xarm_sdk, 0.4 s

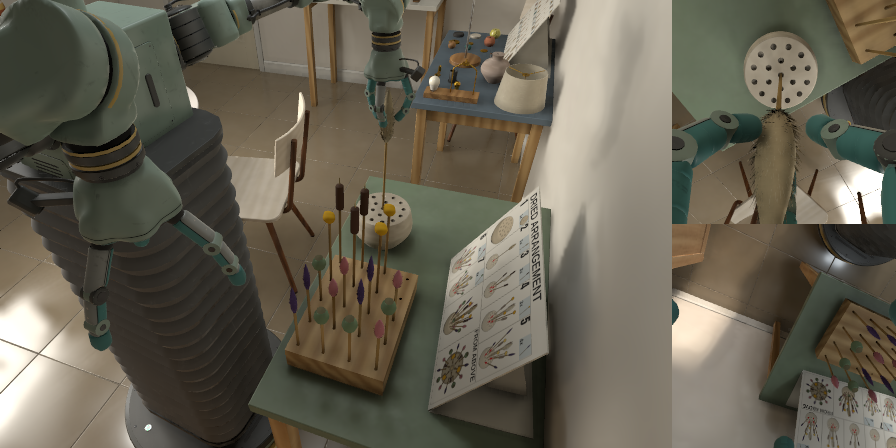R 431 -281 498, 0 0 -100, 0 100 0, 142, tips 0 -82 147, 71 41 147, -71 41 147. L 431 381 366, 7 -5 -100, 10 -99 6, 35, tips 0 25 146, 22 -13 146, -23 -13 146. Base. Camera 761 -485 862, -36 66 -66, 89 45 -4
right.set_servo_cartesian([431.2, -281.2, 497.9, -180.0, -0.2, 179.9])
right.set_gripper_position(850)
right.move_thumb(0.0, -81.8, 146.7)
right.move_index(70.7, 40.8, 146.7)
right.move_middle(-70.7, 40.8, 146.7)
left.set_servo_cartesian([430.9, 380.8, 366.0, 176.5, -3.5, 5.9])
left.set_gripper_position(212)
left.move_thumb(0.0, 25.3, 146.3)
left.move_index(22.4, -12.6, 146.1)
left.move_middle(-22.6, -13.1, 146.1)
base.move(0.0, 0.0, 0.0)

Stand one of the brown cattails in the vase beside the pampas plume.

right.set_servo_cartesian([431.3, -281.2, 497.9, -180.1, -0.2, 179.9])
left.set_servo_cartesian([431.5, 381.8, 434.7, 176.5, -3.5, 5.9])
left.set_gripper_position(252)
left.move_thumb(0.0, 29.1, 146.3)
left.move_index(25.3, -14.6, 146.1)
left.move_middle(-25.5, -14.0, 146.1)
